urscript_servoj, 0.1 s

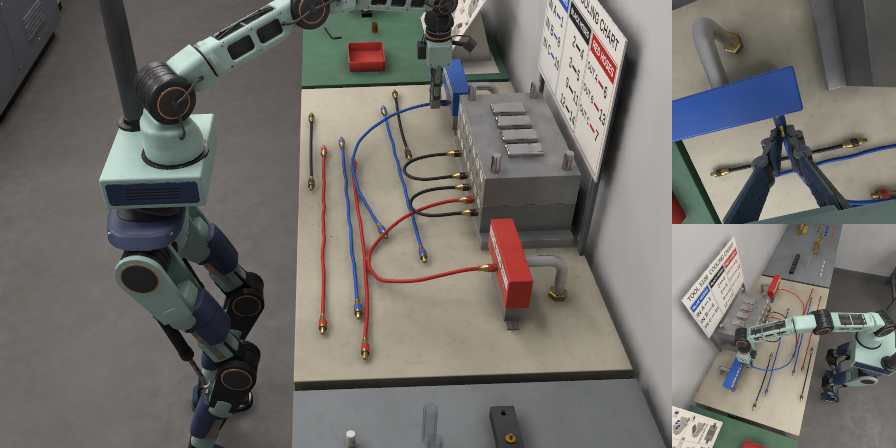R joints -30 67 -12 38 15 74 21, 652 324 94, 1 7 -100, 0 -100 -7, 10. Torso joints 386. Base. Camera 383 -1483 1095, 0 79 -61, 100 -2 -3
servoj([-0.5256, 1.1628, -0.2167, 0.6650, 0.2674, 1.2921, 0.3698])
rq_move(237)
set_torso([0.386])
set_base([0.000, 0.000, 0.0000])

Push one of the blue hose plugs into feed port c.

servoj([-0.5079, 1.2229, -0.2234, 0.5405, 0.2615, 1.3211, 0.3865])
rq_move(254)
